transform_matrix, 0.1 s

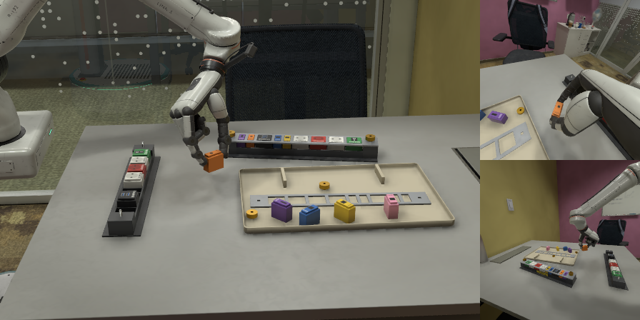R 613 -215 119, 22 -32 -92, -83 -56 0, 23, tips 21 36 176, 21 96 178, 9 64 89, -14 60 80, -31 59 73. Base. Camera 558 -1625 741, 8 91 -41, 100 -9 -2
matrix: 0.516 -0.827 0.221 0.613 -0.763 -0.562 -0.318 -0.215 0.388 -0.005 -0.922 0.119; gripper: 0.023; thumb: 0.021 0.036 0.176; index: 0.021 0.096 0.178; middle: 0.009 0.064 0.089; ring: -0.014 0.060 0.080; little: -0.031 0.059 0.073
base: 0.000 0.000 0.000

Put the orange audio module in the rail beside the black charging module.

matrix: 0.359 -0.923 0.141 0.562 -0.852 -0.386 -0.355 -0.231 0.382 0.007 -0.924 0.118; gripper: 0.007; thumb: 0.022 0.053 0.173; index: 0.023 0.080 0.174; ring: -0.015 0.060 0.080; little: -0.030 0.059 0.073
